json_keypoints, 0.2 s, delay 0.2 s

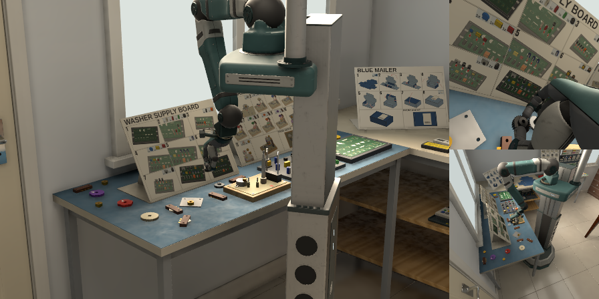R 291 -193 876, 8 14 -99, 55 -83 -7, 8, tips 17 30 107, 18 63 108, 7 44 65. Base. Camera -360 1813 1625, 27 -91 -31, -96 -28 -1
{"arm": {"points": [280.5, -209.5, 994.4, 282.7, -181.0, 877.0, 298.3, -204.6, 875.0], "thumb": [17.3, 30.0, 106.7], "index": [18.0, 62.8, 108.3], "middle": [6.6, 44.0, 64.7]}, "base": [0.0, 0.0, 0.000]}

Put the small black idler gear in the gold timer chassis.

{"arm": {"points": [177.0, -262.2, 980.8, 189.5, -241.6, 862.8, 193.4, -261.1, 861.5], "thumb": [17.2, 32.9, 104.8], "index": [18.9, 57.6, 105.7], "middle": [6.5, 44.0, 64.6]}, "base": [-0.2, 0.0, 0.000]}
